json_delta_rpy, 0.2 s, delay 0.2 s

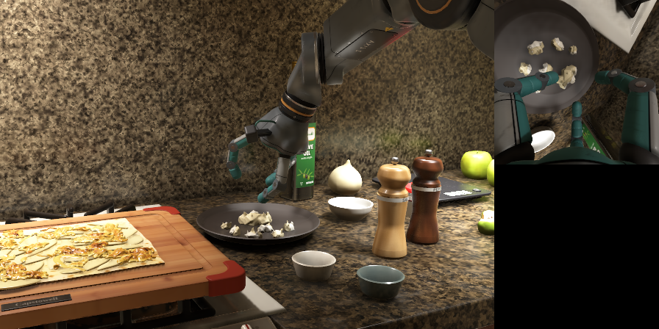R 619 -510 997, 46 -13 -88, 53 -75 39, 61, tips 0 -39 141, 34 19 141, -33 20 141. Camera 309 425 1235, 32 -92 -20, -94 -33 1

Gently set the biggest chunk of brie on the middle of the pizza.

{"arm": {"position": {"x": 1.1, "y": -1.2, "z": -2.0}}}
